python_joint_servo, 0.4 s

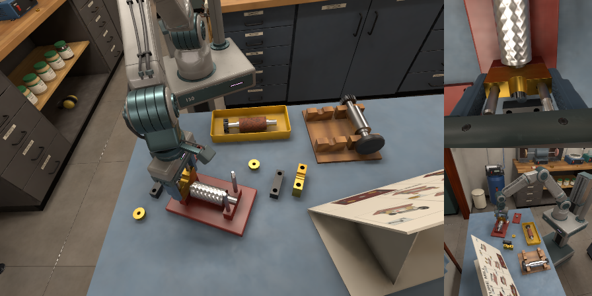R joints 24 37 12 82 -9 61 -59, 622 -163 74, 0 -1 -100, 76 -65 1, 72. Torso joints 459. Camera 947 -120 548, -62 11 -77, 32 94 -12
arm.servo_j([0.415, 0.651, 0.210, 1.427, -0.154, 1.072, -1.036])
arm.gripper.move(0.072)
torso.move(0.459)

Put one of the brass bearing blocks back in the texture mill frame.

arm.gripper.move(0.091)
